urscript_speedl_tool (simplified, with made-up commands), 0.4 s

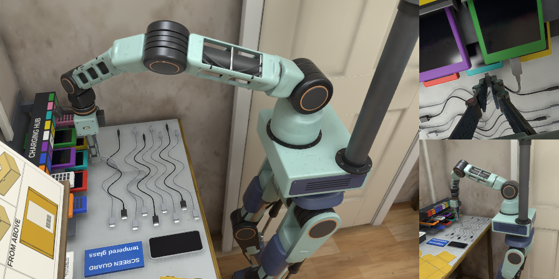R -334 874 880, 0 100 0, -21 0 98, 11. Base. Camera 929, 2 67 74, 100 -3 0

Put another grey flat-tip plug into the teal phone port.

speedl(in_tool([0.020, -0.002, -0.001, 0.00, 0.02, 0.00]), a=5)
rq_move(255)
set_base([0.000, 0.000, 0.000])
